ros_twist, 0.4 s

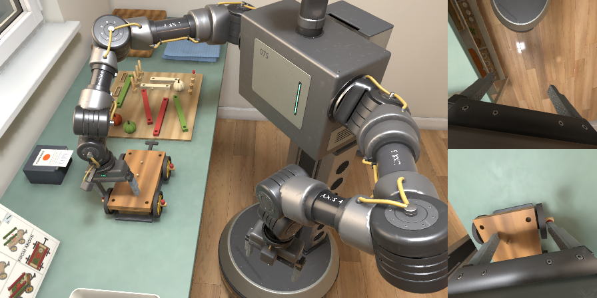R 574 -171 862, -11 9 -99, 78 -61 -15, 100. L 364 298 940, 0 0 -100, -41 91 0, 110. Base. Camera 684 581 1761, -38 -58 -72, -83 55 0

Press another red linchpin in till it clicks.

right_twist: {linear: {x: 0.000, y: 0.000, z: -0.039}, angular: {x: 0.03, y: 0.04, z: 0.00}}
right_gripper: {position: 0.100}
left_twist: {linear: {x: 0.000, y: 0.000, z: 0.000}, angular: {x: 0.00, y: 0.00, z: 0.00}}
left_gripper: {position: 0.110}
cmd_vel: {linear: {x: 0.000, y: 0.000}, angular: {z: 0.000}}
